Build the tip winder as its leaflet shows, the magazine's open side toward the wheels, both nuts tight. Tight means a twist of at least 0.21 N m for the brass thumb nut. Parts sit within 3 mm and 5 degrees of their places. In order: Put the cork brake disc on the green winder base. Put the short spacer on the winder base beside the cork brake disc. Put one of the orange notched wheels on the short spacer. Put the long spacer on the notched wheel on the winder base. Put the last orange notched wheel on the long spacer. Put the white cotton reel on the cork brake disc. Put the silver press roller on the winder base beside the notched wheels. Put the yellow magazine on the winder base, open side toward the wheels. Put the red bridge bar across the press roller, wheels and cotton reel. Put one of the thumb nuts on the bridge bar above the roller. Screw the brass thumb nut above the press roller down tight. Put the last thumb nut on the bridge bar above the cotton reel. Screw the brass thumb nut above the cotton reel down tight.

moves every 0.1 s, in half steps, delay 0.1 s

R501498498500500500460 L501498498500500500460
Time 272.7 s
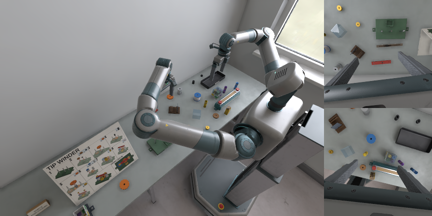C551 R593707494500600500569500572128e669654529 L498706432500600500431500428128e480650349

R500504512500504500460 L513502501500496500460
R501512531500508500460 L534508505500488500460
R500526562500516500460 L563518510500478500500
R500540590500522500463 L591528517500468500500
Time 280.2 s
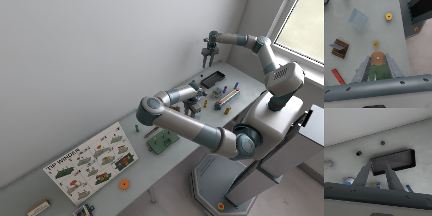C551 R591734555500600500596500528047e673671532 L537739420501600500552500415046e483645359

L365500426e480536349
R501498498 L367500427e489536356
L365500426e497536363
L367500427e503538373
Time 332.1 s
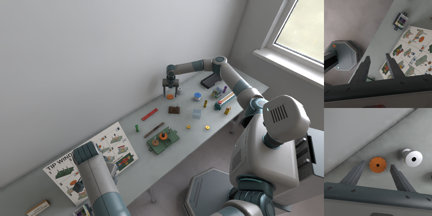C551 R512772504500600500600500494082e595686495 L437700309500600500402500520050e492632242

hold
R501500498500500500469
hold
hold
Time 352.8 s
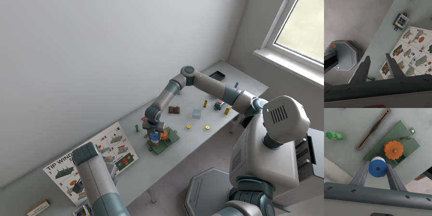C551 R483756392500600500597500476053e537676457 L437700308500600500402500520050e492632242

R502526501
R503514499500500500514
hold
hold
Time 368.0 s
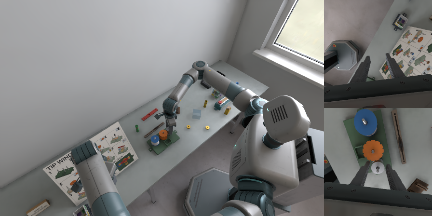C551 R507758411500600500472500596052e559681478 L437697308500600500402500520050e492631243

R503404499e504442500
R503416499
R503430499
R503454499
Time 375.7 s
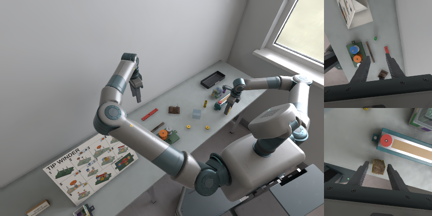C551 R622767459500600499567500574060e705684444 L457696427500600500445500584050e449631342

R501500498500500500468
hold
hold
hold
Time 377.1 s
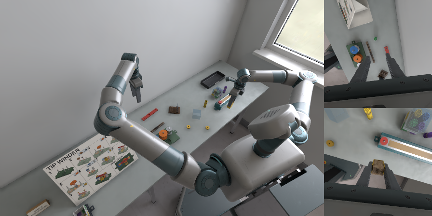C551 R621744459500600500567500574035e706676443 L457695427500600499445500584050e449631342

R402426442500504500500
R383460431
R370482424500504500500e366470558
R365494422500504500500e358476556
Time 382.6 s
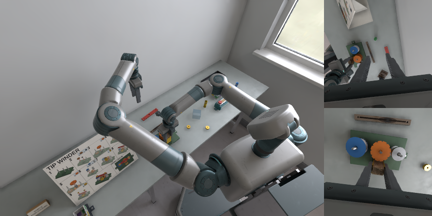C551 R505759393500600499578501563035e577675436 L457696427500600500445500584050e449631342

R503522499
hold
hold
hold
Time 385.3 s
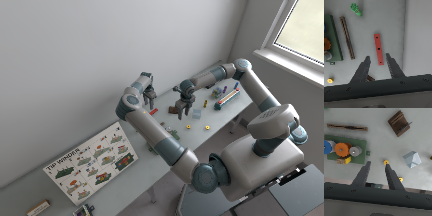C551 R532737426499600499578501563048e610663453 L471751456500600499431501573050e459655375

R602492613e616504526 L504594500
R602492613e613502520 L504560498
R602492613
R602492613
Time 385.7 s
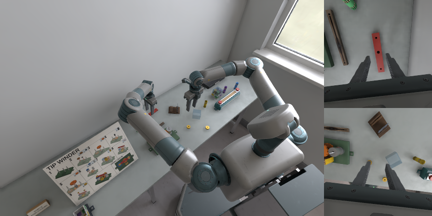C551 R547736443499600499578501563048e629663458 L471765456500600499431500573050e459664378

R602492613 L501502498
R602492613 L501500498
R602492613
R598492608
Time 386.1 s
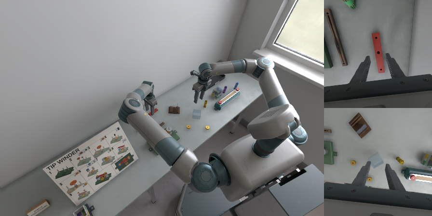C551 R562735461499600499578501563048e646665460 L471766456500600500431500573050e459665379

R593492600e572504495
R578492585
R563494568503500499500
R540494543
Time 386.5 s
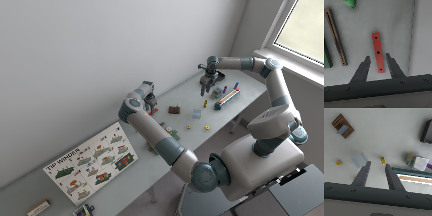C551 R576734476499600499578501563048e658666459 L471766456500600500431500573050e459665379

hold
hold
R503498502
hold
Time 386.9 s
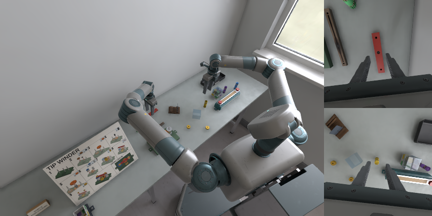C551 R579734480500600500578500563048e662666459 L471766456500600500431500573050e459665379

hold
L498516499500498500500
L496532500
R499498497 L496544500
L496542500
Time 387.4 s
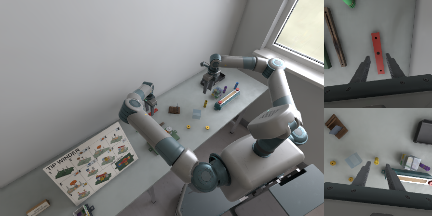C551 R580734481500600500578500563048e662666459 L471769456500600499431500572050e459666379

L498528499
hold
L501504498
L501500498500500500468
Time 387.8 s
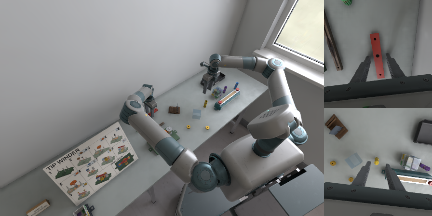C551 R579734481500600500578500563048e662666459 L471774457500600499431500572050e459670380

hold
L501498498
hold
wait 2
L501474498
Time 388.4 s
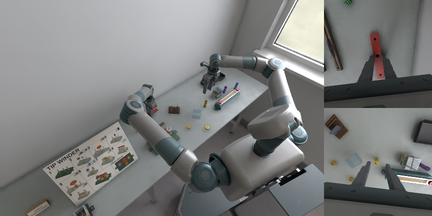C551 R579734481500600500578500563048e662666459 L471774457500600499431500572025e459670380

L501446498
L501406498
L501378498
L500356496500502500500
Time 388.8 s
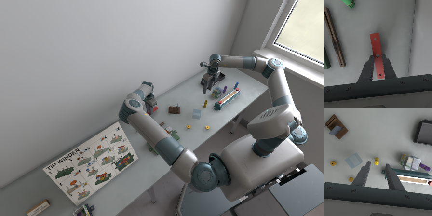C551 R579734481500600500578500563048e662666459 L471766457500600500431500572025e459666379

L502348492500508500500e505422480
L506366485500520500500
L510394478500534500500
L511434472500546500500
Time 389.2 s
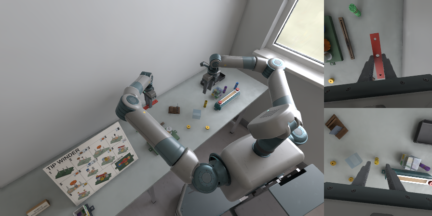C551 R579734481500600500578500563048e662666459 L471745456500600500435500576025e458654375

L512464470498552499500
L513484468500554500500
L513494468498554499500
L514496467500554500500
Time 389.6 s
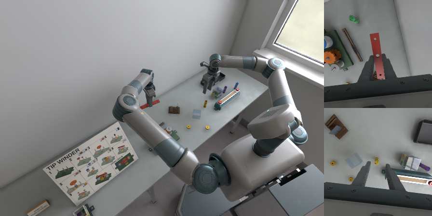C551 R579734481500600500578500563048e662666459 L473739452500600500457500590025e456650371

L511498467500554500500
L514498467500554500500
L513498468500554500500
L513498468500554500500
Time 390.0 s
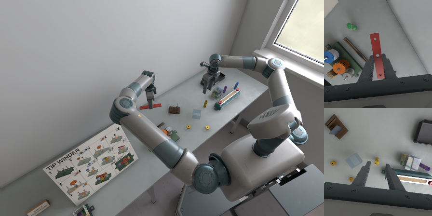C551 R579734481500600500578500563048e662666459 L475739447500600500484500599025e454650367

L513498468500556500500
L514498467501556498500
L514496467501556498500e488502484
L514496467498554499500
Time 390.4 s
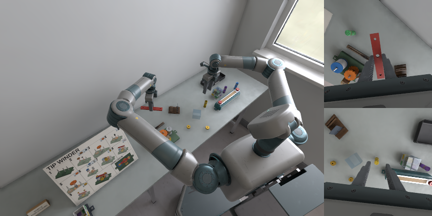C551 R579734481500600500578500563048e662666459 L477739443500600500513500599025e451651364

L513496468498554499500
L513498468500554500500
L513498468500554500500
L514498467500554500500
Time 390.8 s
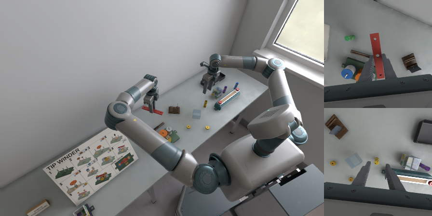C551 R579734481500600500578500563048e662666459 L478739438500600500541500591025e449651361

L514498467500554500500
L514498467500556500500
L513498468500556500500
L513498468500554500500
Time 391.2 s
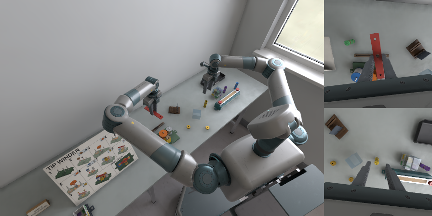C551 R579734481500600500578500563048e662666459 L481739433500600500565500576025e447652358

L513498468500554500500
L513496468500554500500e492502486
L514496467498554499500e492502486
L513496468498554499500e492502486
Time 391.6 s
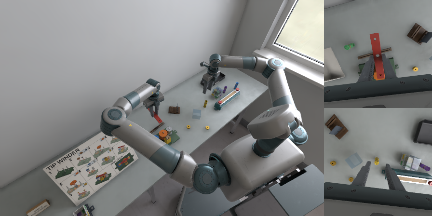C551 R579734481500600500578500563048e662666459 L482739429500600500584500554025e445653355

L514498467498554499500e493506489
L515498469500556500500e492504486
L515498469500556500500
L513498468500556500500
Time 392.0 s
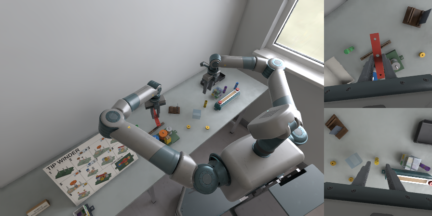C551 R579734481500600500578500563048e662666459 L484739424500600500596500528025e444653352

L513498468500554500500
L514498467500554500500
L514498467500554500500
L514498467498554499500
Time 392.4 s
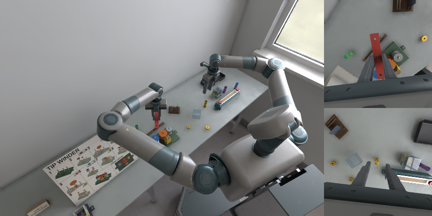C551 R579734481500600500578500563048e662666459 L486739420500600500600500499025e442653349

L513498468498554499500
L513498468498554499500
L513498468501556498500e493504487
L513498468501556498500
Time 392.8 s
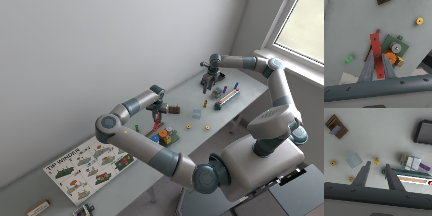C551 R579734481500600500578500563048e662666459 L488739415500600499596500471025e441655347

L513496468500554500500
L514496467500554500500
L515498469500554500500
L515500469500552500500
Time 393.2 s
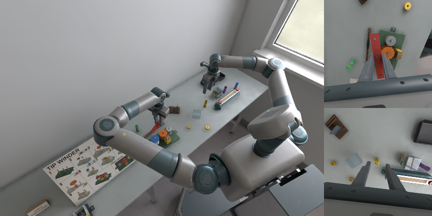C551 R579734481500600500578500563048e662666459 L490739411500600500583500444025e439655344

L511502472500548500500
L509510475500538500500
L508516482498528499500
hold
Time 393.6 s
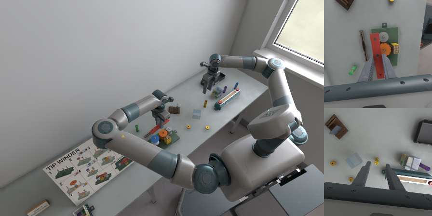C551 R579734481500600500578500563048e662666459 L492740407500600500567500426025e438656342

L503508495500508500500
L502502497
hold
hold
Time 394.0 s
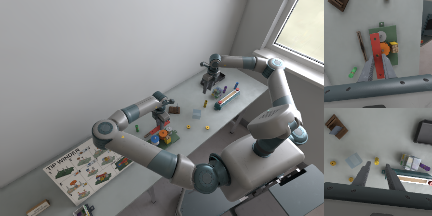C551 R579734481500600500578500563048e662666459 L492741406500600500563500422025e438658342

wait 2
L506500494
L511502488
L517506482e502496504
L520508477
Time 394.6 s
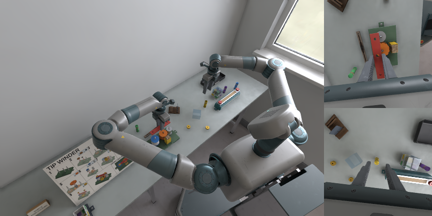C551 R579734481500600500578500563048e662666459 L492742405500600500563500423025e438658342

L518512480
L513516485
L508520491
L504522493
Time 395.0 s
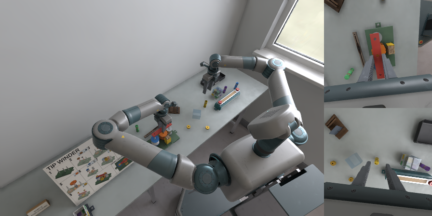C551 R579734481500600500578500563048e662666459 L495743402500600500563500423025e438658342

L502522497
L502522497
L501522498
L503522499
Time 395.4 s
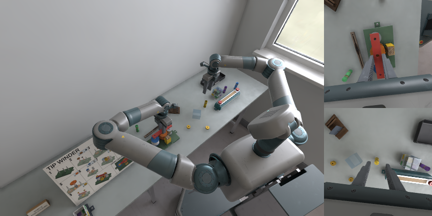C551 R579734481500600500578500563048e662666459 L495747402500600500563500423025e438660343

hold
L501508498
hold
hold
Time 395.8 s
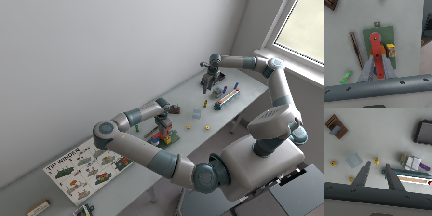C551 R579734481500600500578500563048e662666459 L495750402500600500563500423025e437661343

hold
L501508498
L501516498
L501522498
L503520499
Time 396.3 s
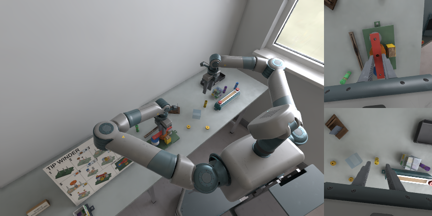C551 R579734481500600500578500563048e662666459 L495751402500600500563500423025e437662343

hold
L503506499500500500510
hold
hold
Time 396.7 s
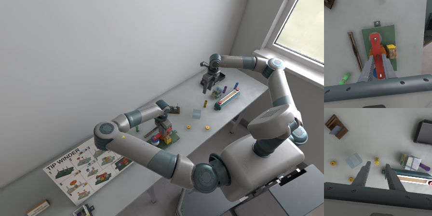C551 R579734481500600500578500563048e662666459 L495754402500600500563500423027e437664344

hold
L501498498
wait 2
L501476498
L503452499e505470496
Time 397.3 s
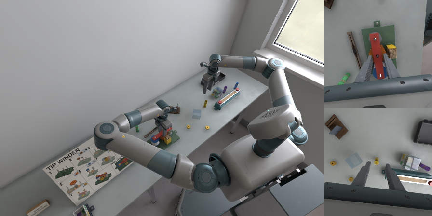C551 R579734481500600500578500563048e662666459 L495754402500600500563500423035e437664344

L515420506500494500500
L533406514500488500500
L567422531500476500500
L598450546500464500516
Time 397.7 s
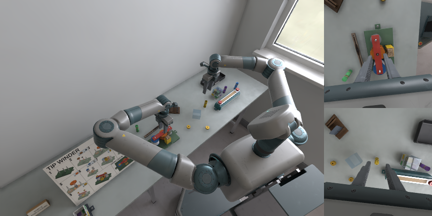C551 R579734480500600500578500563048e662666459 L498743403500600500566500425035e438658344

L622476557499454502500e575462623
L632490563500450500500e589464631
L637496563500448500500
L637498563500448500500
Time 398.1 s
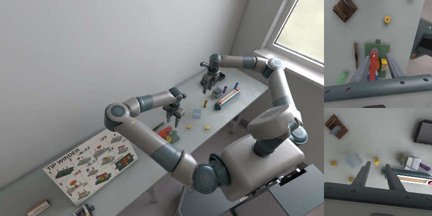C551 R579734481500600500578500563048e662666459 L515739412500600499581500442051e448652359

L637502563502448501500
L633510561503450499500
L611544551503458499500
L586580539501468498500e574540581
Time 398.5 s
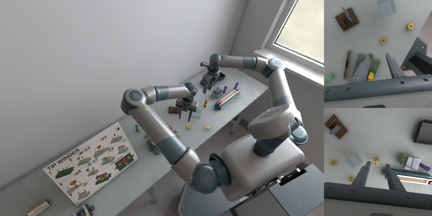C551 R579734481500600500578500563048e662666459 L535740422499600499594500465051e464648378

L552612522
L528622511501490498500
L510610503
L503590499
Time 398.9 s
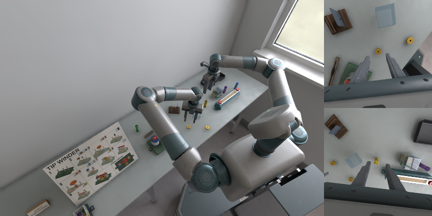C551 R580734481500600500578500563048e662666459 L544756426500600499597500476051e474655389

L501558498
hold
hold
hold
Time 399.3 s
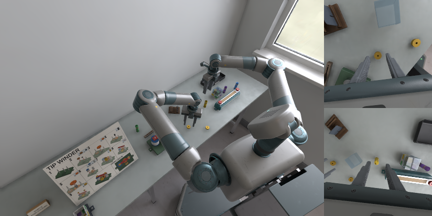C551 R579734481500600500578500563048e662666459 L544765426500600499597500476051e474663392

hold
hold
L499498497
hold
L498498496
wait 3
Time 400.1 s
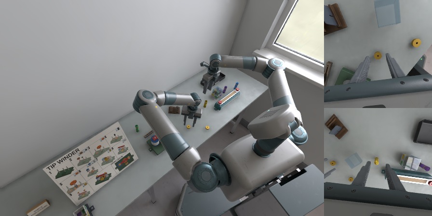C551 R579734481500600500578500563048e662666459 L544765426500600500597500476051e474663392

hold
L499518497
L499538497
L499550497
L499546497
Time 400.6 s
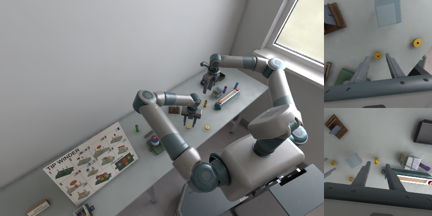C551 R579734481500600500578500563048e662666459 L544767426500600500597500476051e474665392

L499532497
hold
hold
L501500498500500500468
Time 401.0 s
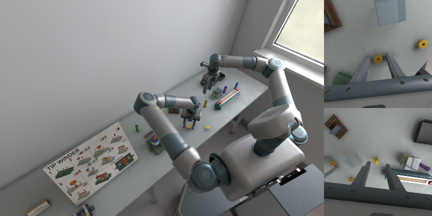C551 R579734481500600500578500563048e662666459 L544773426500600499597500476051e475669393

hold
hold
hold
hold
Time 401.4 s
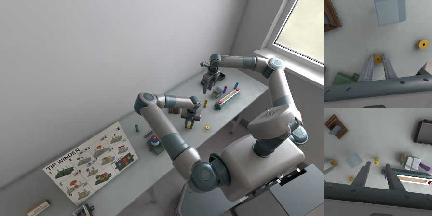C551 R579734481500600500578500563048e662666459 L544774426500600499597500476027e475669393

hold
L499476497
L499452497e501464494
L499418497e496444486
L499392497
L498372496
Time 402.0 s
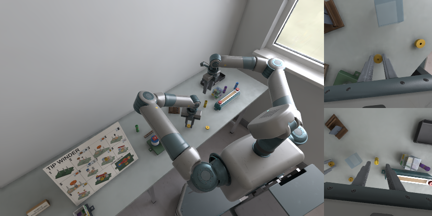C551 R579734481500600500578500563048e662666459 L544769426500600500597500476027e475665392

L494362494500498500500
L477366484500492500500
L453380473500484500500
L422414458500472500500e437446421
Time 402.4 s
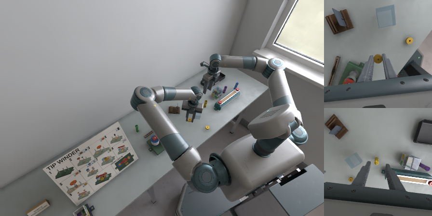C551 R579734481500600500578500563048e662666459 L543749426500600500597500477027e472653388

L395450445500464500500e420470409
L377478437500458500500e409484396
L370494433499456502500
L375498436499456502500
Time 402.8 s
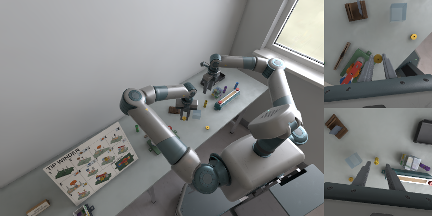C551 R579734481500600500578500563048e662666459 L530739419500600500600500493027e461646374

L388502442497460501500
L414508456499470502500
L441516467500480500500
L467516481500488500500
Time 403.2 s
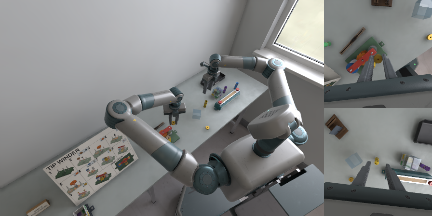C551 R579734481500600500578500563048e662666459 L512739410500600500599500515027e449647358

hold
hold
hold
hold
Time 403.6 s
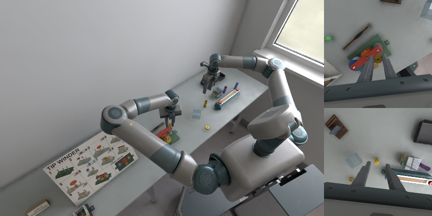C551 R579734481500600500578500563048e662666459 L508741408501600500598499520027e446649354

hold
hold
hold
hold
L503498499
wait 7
L500502504
L499506513
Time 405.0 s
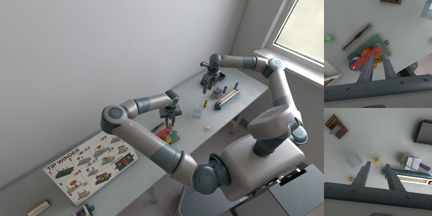C551 R579734481500600500578500563048e662666459 L508741408501600500598499520027e446649355

L497512517
L497516517
L499522511
L500526504e504510514
